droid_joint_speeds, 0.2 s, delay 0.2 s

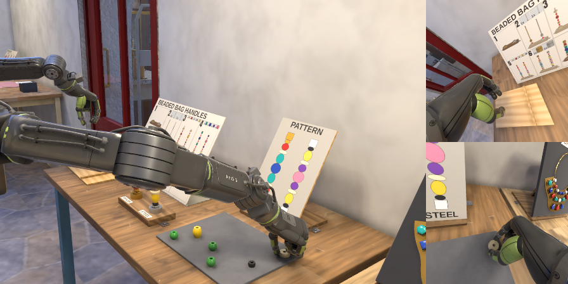R joints 86 61 -115 68 65 -30 79, 600 -497 23, 20 23 -95, 73 -68 -1, 12, tips 15 26 125, 15 62 126, 6 44 74, -10 40 66, -22 39 60. L joints 103 67 -97 108 66 -70 55, 522 331 208, 1 0 -100, -99 -17 -1, 25, tips 15 -27 125, 23 -67 125, 6 -66 126, -10 -40 66, -21 -39 60. Torso joints 378. Base. Camera -145 -1018 547, 66 70 -27, 73 -69 2

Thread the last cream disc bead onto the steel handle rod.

[0.04, 0.03, 0.01, 0.04, 0.01, -0.05, -0.02, 1.00, 0.000, -0.005, 0.002, 0.000, 0.000, 0.000, 0.000, 0.000, -0.006, 0.000, 0.003, -0.009, 0.000, 0.000, 0.000, 0.00, 0.00, 0.00, 0.00, 0.00, 0.00, 0.00, 0.74, 0.000, 0.000, 0.000, 0.000, 0.000, 0.000, 0.000, 0.000, 0.000, 0.000, 0.000, 0.000, 0.000, 0.000, 0.000, 0.000, 0.000, 0.000, 0.00]
